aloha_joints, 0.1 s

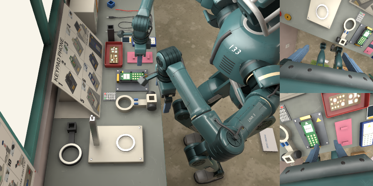R joints 95 46 -97 113 -88 85 -103, 416 -168 93, 0 0 -100, -16 -99 0, 48. L joints 106 40 -82 110 -72 102 -107, 393 140 237, 0 0 -100, 0 -100 0, 110. Torso joints 350. Base. Camera 619 741 1177, -13 -55 -82, -98 18 3
[1.847, 0.701, -1.434, 1.928, -1.257, 1.785, -1.865, 1.00, 1.664, 0.796, -1.696, 1.973, -1.535, 1.486, -1.806, 0.44, 0.350, 0.000, 0.000, 0.000]

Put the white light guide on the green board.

[1.847, 0.701, -1.434, 1.929, -1.257, 1.785, -1.864, 1.00, 1.666, 0.976, -1.699, 2.080, -1.553, 1.499, -1.878, 0.44, 0.350, 0.000, 0.000, 0.000]
